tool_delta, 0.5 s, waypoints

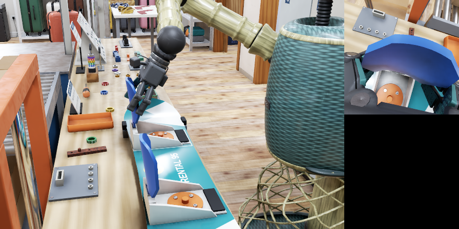R -119 423 1072, -51 85 -10, -19 0 98, 96. Base. Camera 600, 0 39 92, 100 0 0

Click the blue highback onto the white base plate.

R496500506500501500490 B500500500
